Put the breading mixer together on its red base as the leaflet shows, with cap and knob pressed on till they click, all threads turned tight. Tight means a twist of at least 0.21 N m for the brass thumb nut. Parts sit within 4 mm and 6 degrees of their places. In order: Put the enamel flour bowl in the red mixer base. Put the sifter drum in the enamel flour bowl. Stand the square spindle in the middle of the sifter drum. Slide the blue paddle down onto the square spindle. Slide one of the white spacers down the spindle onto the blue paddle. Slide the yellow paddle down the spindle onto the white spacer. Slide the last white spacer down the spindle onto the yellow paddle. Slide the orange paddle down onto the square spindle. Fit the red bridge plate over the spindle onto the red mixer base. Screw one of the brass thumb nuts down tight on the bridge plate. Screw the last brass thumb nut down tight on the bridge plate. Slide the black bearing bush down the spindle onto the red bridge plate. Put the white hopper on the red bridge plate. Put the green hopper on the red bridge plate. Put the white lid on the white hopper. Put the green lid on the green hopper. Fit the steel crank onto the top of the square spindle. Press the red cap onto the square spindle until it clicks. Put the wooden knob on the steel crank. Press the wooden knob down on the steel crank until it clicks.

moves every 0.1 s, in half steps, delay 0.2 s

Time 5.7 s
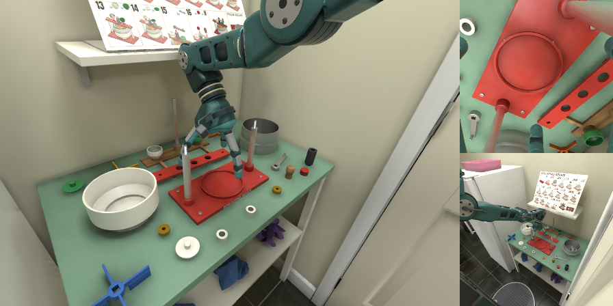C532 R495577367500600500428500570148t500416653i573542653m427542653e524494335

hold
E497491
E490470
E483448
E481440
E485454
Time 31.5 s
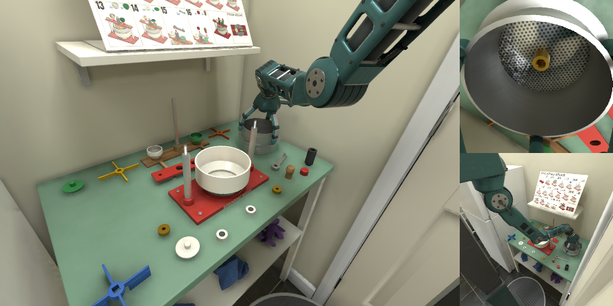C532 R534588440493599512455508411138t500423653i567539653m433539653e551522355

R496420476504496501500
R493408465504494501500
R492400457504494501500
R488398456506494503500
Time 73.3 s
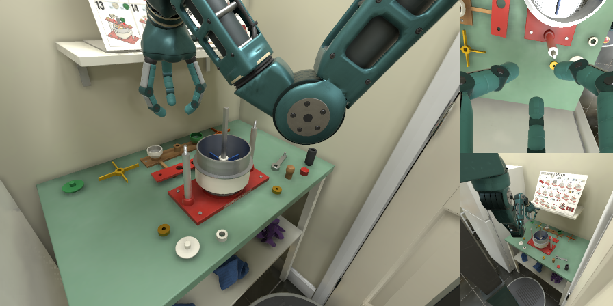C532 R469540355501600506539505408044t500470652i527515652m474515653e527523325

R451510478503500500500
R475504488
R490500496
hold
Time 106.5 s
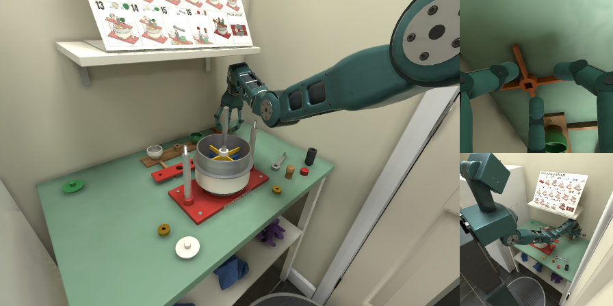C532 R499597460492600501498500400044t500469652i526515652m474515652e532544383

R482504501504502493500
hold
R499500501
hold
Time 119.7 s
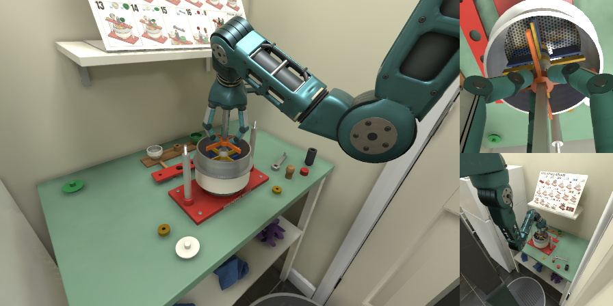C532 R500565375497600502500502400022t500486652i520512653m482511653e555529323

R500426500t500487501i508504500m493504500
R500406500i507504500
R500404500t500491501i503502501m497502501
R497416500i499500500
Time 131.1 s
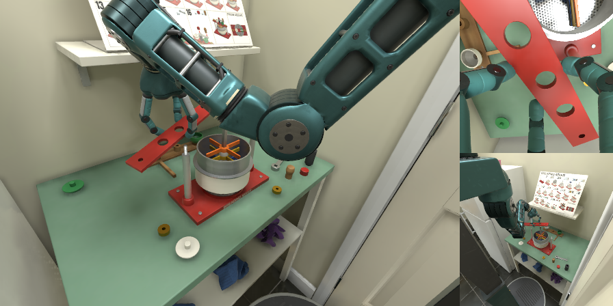C532 R472553365508598518502518402054t500467651i534519656m470517653e524531325

hold
hold
hold
hold
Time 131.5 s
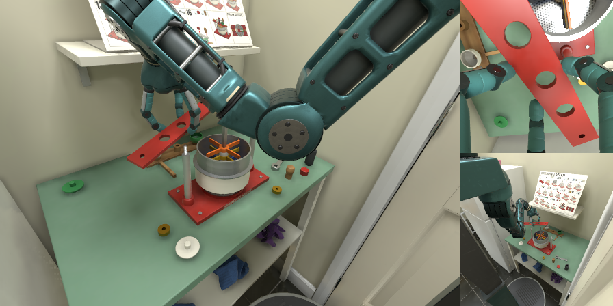C532 R472552365508598518502518402054t500467651i534519656m470517653e524531325

R500488500e497488500
R500472500e497472500
R500456500e496458501
R500450500e496454501
R500452500e497454500
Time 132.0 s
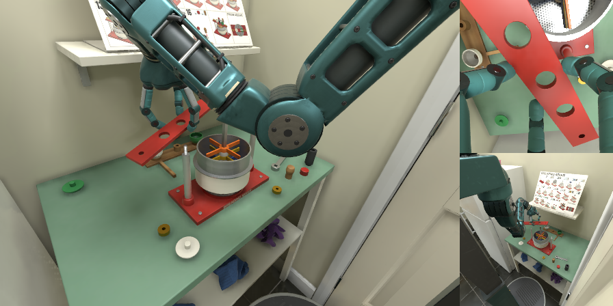C532 R472548365508598518502518402054t500467651i534519656m470517653e524527326

R501464499e501460499
R501482499e503476500
hold
hold
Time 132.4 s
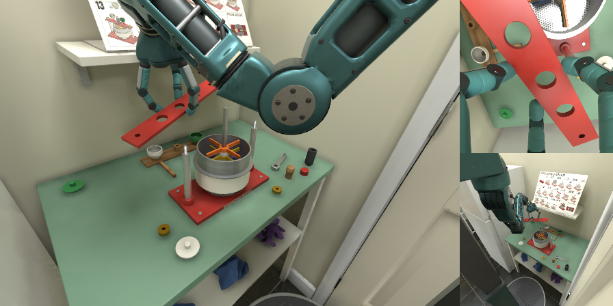C532 R472539365508598518502518402054t500467651i534519656m470517653e524519325

hold
hold
R520484506496500499500
R542474512492500497500
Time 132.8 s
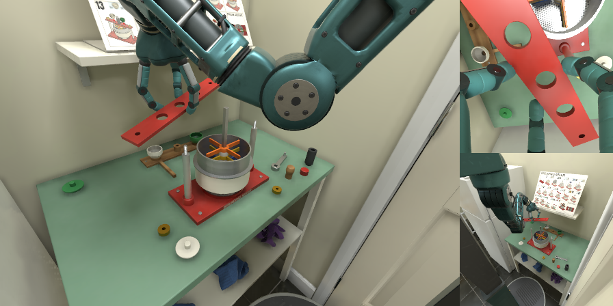C532 R472539365508598518502518402054t500467651i534519656m470517653e524519325

R568480523484496498500
R583492533480494500500
R586502539479494501500
R575508536482494501500
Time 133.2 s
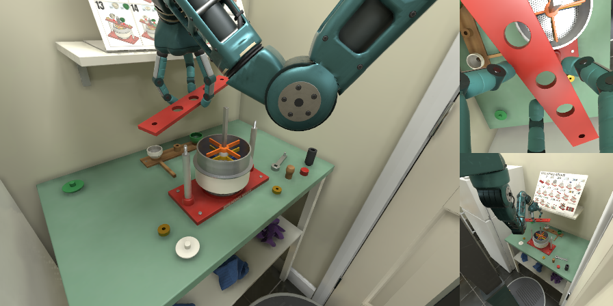C532 R485536369509599508504508400054t500467651i534519656m470517653e530521329

R556508529486496500500
R538506519490496501500
R520502509
hold
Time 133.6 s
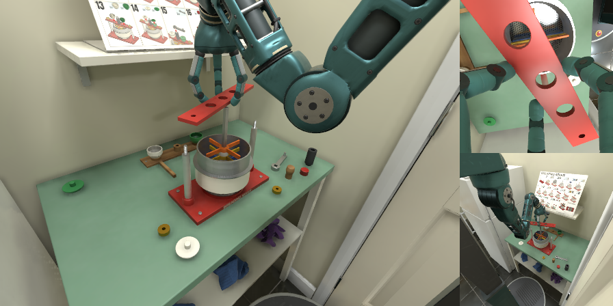C532 R497538375507600498508497400054t500467651i534519656m470517653e537523333

hold
hold
R500508503500506500500
R500518503499510501500
R500528503497510503500
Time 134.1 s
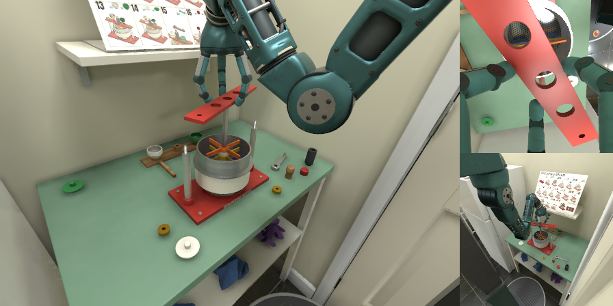C532 R498538375507600497508497400054t500467651i534519656m470517653e538524333

R500532503499510501500
R501532501500514500500
R501528501501520501500
R501528501501522501500
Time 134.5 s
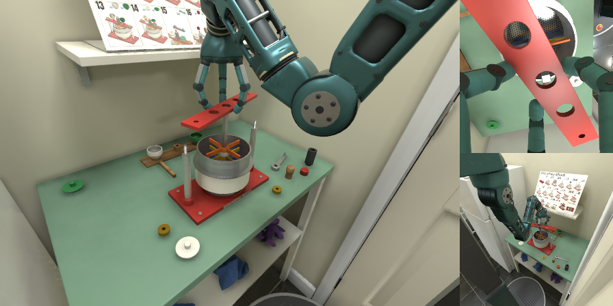C532 R498544376506600495500495400054t500467651i534519656m470517653e540525332

R503528500500522500500
R503526500500522500500
R501524501500522500500
R501522501500518500500
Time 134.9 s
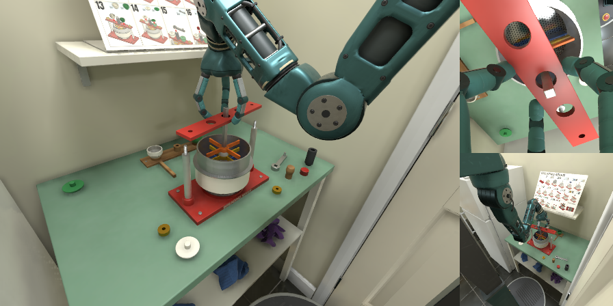C532 R498551376504600495484496401054t500467651i534519656m470517653e542525331

R501516501500514500500
R501508501
hold
hold
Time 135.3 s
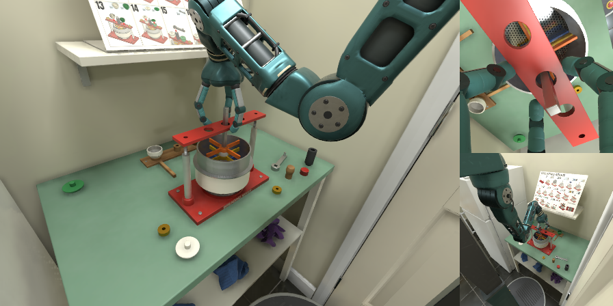C532 R498555376504600495472496404054t500467651i534519656m470517653e542525331

hold
R501502499
R501508499
R499512499499500499500
R499510499
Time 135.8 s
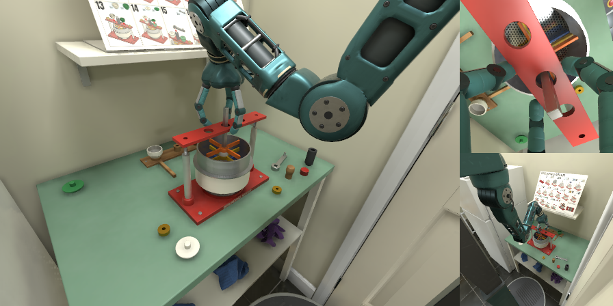C532 R499556376503600495472496404054t500467651i534519656m470517653e543525331

R500510500
R500510500501502499500
R500510500
R501510499500500500500
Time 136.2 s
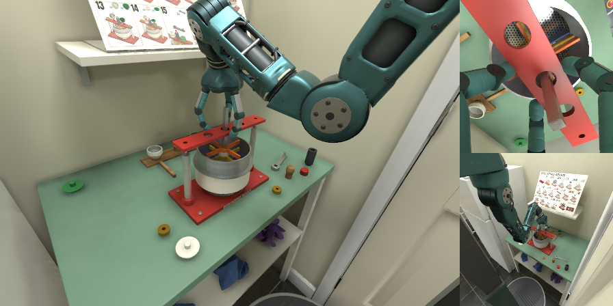C532 R498559376504600494472496404054t500467651i534519656m470517653e543525330

R501510499
R500510500
R500510500
R500512500
